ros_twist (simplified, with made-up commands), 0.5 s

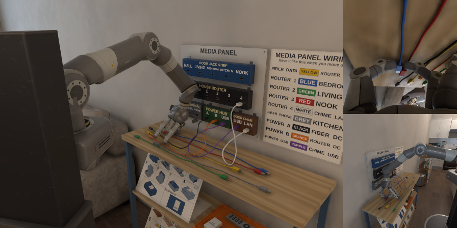R 733 -146 6, 6 34 -94, -94 35 6, 16, tips 0 -21 158, 30 125 157, 0 19 160, -30 125 156. Base. Camera -561 -465 582, 92 23 -33, 23 -97 -3

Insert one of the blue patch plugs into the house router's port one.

twist: {linear: {x: 0.000, y: 0.000, z: 0.000}, angular: {x: 0.00, y: 0.00, z: 0.00}}
gripper: {position: 0.000}
thumb: {thumb_x: 0.000, thumb_y: 0.015, thumb_z: -0.007}
index: {index_x: 0.000, index_y: -0.005, index_z: 0.005}
middle: {middle_x: 0.000, middle_y: -0.021, middle_z: -0.011}
ring: {ring_x: 0.000, ring_y: -0.006, ring_z: 0.006}
cmd_vel: {linear: {x: 0.000, y: 0.000}, angular: {z: 0.000}}
